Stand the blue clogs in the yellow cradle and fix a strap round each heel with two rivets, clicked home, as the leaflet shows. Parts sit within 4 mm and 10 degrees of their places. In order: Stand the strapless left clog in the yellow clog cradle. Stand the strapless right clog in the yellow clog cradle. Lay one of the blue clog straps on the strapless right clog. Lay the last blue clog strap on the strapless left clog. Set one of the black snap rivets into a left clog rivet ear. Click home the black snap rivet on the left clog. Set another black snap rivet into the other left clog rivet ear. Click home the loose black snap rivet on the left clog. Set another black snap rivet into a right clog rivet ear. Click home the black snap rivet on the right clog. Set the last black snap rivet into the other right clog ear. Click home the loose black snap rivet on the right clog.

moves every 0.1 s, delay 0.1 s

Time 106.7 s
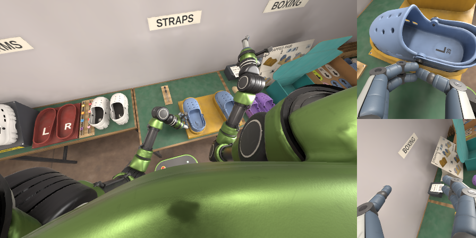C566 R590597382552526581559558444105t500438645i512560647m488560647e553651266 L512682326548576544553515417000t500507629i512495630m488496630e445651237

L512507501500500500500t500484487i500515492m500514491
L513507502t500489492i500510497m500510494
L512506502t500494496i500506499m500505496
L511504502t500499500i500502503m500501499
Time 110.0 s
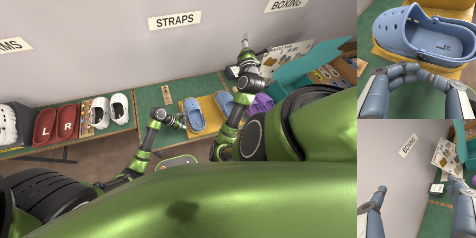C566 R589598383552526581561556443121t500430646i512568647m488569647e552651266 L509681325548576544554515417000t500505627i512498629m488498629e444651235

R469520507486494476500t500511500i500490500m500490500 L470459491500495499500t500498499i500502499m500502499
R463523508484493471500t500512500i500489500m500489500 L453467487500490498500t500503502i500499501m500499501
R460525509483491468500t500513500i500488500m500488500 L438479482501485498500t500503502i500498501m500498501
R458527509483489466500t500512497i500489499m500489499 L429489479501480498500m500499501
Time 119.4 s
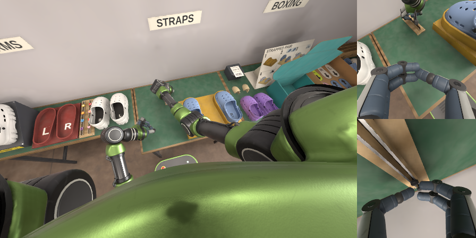C566 R474698401482579559403475504005t500488629i512513630m488508630e518635300 L455663311516573566589517459000t500506628i512497630m488497630e450647202

R500491499t500504500i500496500m500496500
R501493499t500504500i500496500
Rt500504500i500496500
Rt500504500i500496500
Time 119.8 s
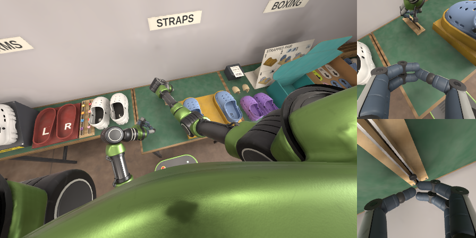C566 R474694401483579559403476504000t500491629i512510630m488505630e518635300 L455663311516573566589517459000t500506628i512497630m488497630e450647202

Ri500496500
Rt500501500i500500501m500499500
Ri500501500
Ri500501500
hold
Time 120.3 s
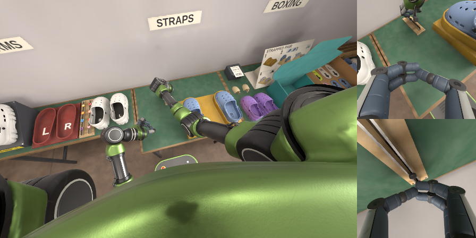C566 R474694401483579559403476504000t500494629i512507630m488504631e518635300 L455663311516573566589517459000t500506628i512497630m488497630e450647202

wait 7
Rt500498500i500502500m500502500
Rt500491500i500507500m500509500
Rt500487500i500511500m500514500
Rt500488500i500510500m500513500
Rm500508500
hold
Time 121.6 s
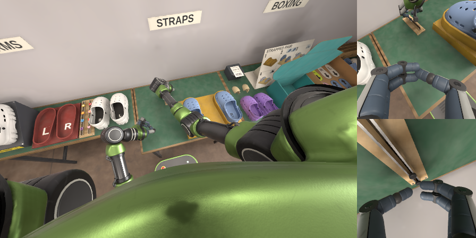C566 R474694401483579559403476504016t500483630i512516630m488516631e518635300 L455663311516573566589517459000t500506628i512497630m488497630e450647202

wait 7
R500499500
hold
hold
hold
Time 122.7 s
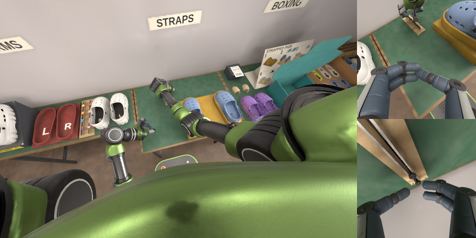C566 R474694401483579559403476504022t500479630i512519630m488519631e518635300 L455663311516573566589517459000t500506628i512497630m488497630e450647202

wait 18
R500503499500499501500
R500507499
R501510499
R501509500
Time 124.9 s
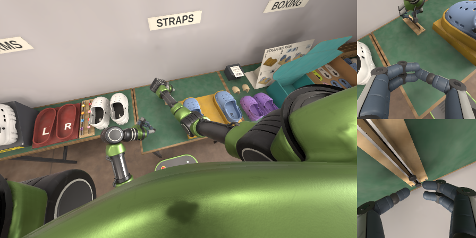C566 R473696401482579559403475503022t500479630i512519630m488519631e518635300 L455663311516573566589517459000t500506628i512497630m488497630e450647202

R500508500
R500507500
R500506499
R501505499
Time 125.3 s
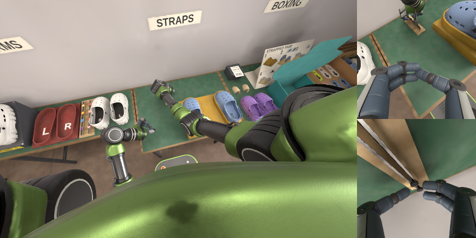C566 R473699401482579559403475503022t500479630i512519630m488519631e518635301 L455663311516573566589517459000t500506628i512497630m488497630e450647202

hold
hold
hold
Rt500505500i500495500m500495500
hold
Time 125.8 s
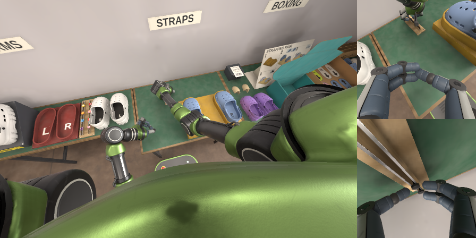C566 R474700401482579559403475503022t500480630i512519630m488519631e518634301 L455663311516573566589517459000t500506628i512497630m488497630e450647202

Rt500505500i500495500m500495500
Rt500505500i500495500m500495500
Rt500505500i500495500m500495500
Rt500501500i500500501m500495500
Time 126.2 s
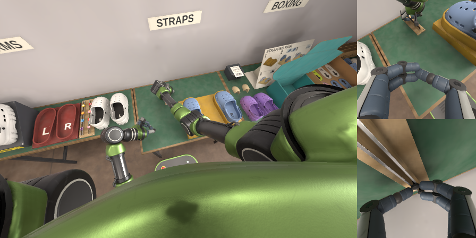C566 R474700401482579559403475503010t500486630i512513631m488513631e518634301 L455663311516573566589517459000t500506628i512497630m488497630e450647202

Rt500499500i500501500m500495500
Rm500495499
Rt500501499i500499499m500497500
Rt500502499i500498499m500500499
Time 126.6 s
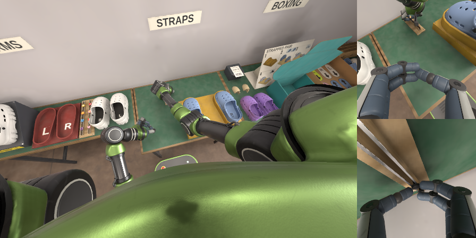C566 R474700401482579559403475503008t500485630i512514631m488507631e518634301 L455663311516573566589517459000t500506628i512497630m488497630e450647202

R500498499
R500496499
R500494499m500501500
R501492499
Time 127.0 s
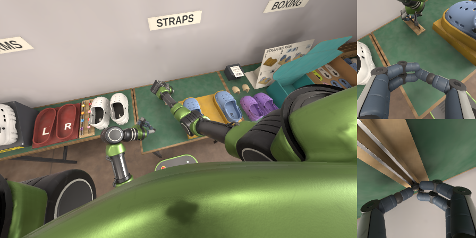C566 R473700401482579559403475503007t500486630i512514631m488507630e518634301 L455663311516573566589517459000t500506628i512497630m488497630e450647202

R501490499
R501489499
R501489499
R500490500
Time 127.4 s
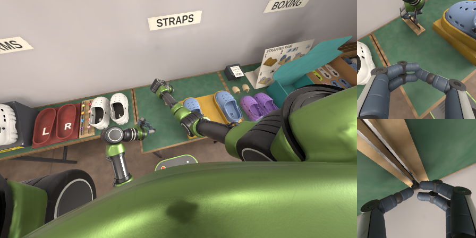C566 R473696401482579559403475503007t500486630i512514631m488508630e518635300 L455663311516573566589517459000t500506628i512497630m488497630e450647202

R500493500
hold
R501498499
hold
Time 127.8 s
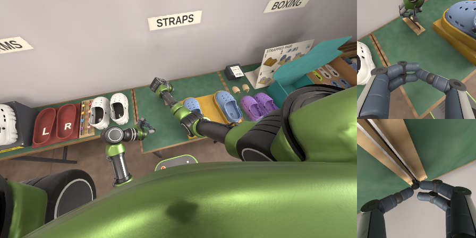C566 R473694401482579559403475503007t500486630i512514631m488508630e518635300 L455663311516573566589517459000t500506628i512497630m488497630e450647202

hold
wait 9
R503487498499499499500
R508474497499498498500
R522463493499496495500
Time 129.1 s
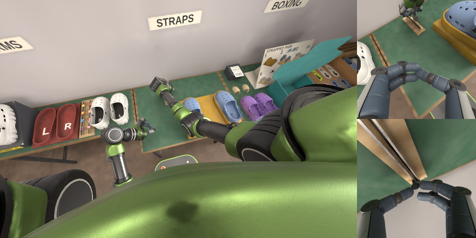C566 R474692401482579558403476503007t500486630i512514631m488508630e518635300 L455663311516573566589517459000t500506628i512497630m488497630e450647202

R537460487498493491500
R551462482497491488500
R559465478496489486500
R564469476496489485500
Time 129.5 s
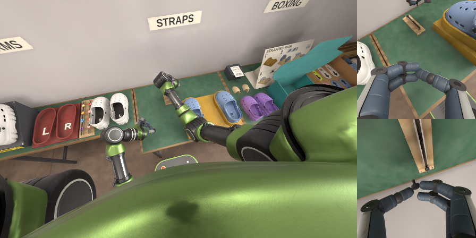C566 R487678396486583555401487494007t500486630i512514631m488508630e525640295 L455663311516573566589517459000t500506628i512497630m488497630e450647202

R565472474496489485500
R566475473496490484500
R566477472496490484500
R566478470496490482500
